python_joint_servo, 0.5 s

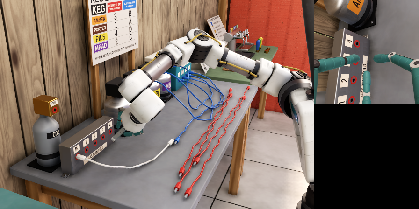R joints 129 2 -110 79 -107 103 119, 710 -28 106, 50 -58 -64, -42 48 -77, 30, tips 0 -22 199, 19 11 200, -18 11 200. Torso joints 157. Base. Camera 357 980 643, 19 -91 -37, -98 -21 0
arm.servo_j([2.250, 0.027, -1.928, 1.372, -1.861, 1.791, 2.075])
arm.gripper.move(0.030)
arm.move_thumb(0.000, -0.022, 0.199)
arm.move_index(0.019, 0.011, 0.200)
arm.move_middle(-0.018, 0.011, 0.200)
torso.move(0.157)
base.move(0.000, 0.000, 0.000)

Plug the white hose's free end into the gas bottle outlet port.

arm.servo_j([2.258, 0.127, -2.055, 1.252, -1.635, 1.823, 2.230])
arm.move_index(0.019, 0.011, 0.199)
arm.move_middle(-0.019, 0.011, 0.199)
